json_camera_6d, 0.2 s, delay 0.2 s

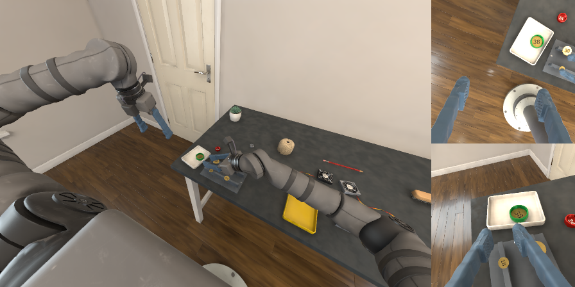R -27 80 658, -66 6 75, 60 -55 58, 30. L -225 -48 542, 7 58 81, 94 23 -25, 98. Camera 592, 0 -73 -68
{"right": {"position": [-0.027, 0.080, 0.658], "rotation": [-0.443, -0.833, -0.331, 0.604, -0.550, 0.577], "gripper": 0.030}, "left": {"position": [-0.225, -0.048, 0.542], "rotation": [0.330, -0.781, 0.530, 0.941, 0.230, -0.247], "gripper": 0.098}}

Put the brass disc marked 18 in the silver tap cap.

{"right": {"position": [-0.020, 0.091, 0.649], "rotation": [-0.449, -0.832, -0.327, 0.598, -0.551, 0.582], "gripper": 0.030}, "left": {"position": [-0.226, -0.048, 0.542], "rotation": [0.330, -0.780, 0.531, 0.941, 0.231, -0.245], "gripper": 0.098}}
